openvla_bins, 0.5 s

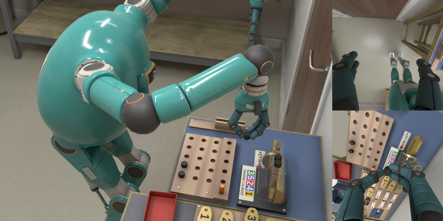R 218 59 1164, 1 76 65, 98 -13 13, 11, tips 0 -16 145, 12 11 146, -12 12 146. L 312 -299 1541, 0 76 65, -22 63 -74, 126, tips 0 75 145, 12 -74 147, -12 -74 147. Base. Camera 974, 0 -76 -65

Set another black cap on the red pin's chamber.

184 154 114 128 128 128 0 128 128 128 128 128 128 128 128 128 128 128 128 128 128 128 255 128 128 128 128 128 128 128 128 128 128 128 128
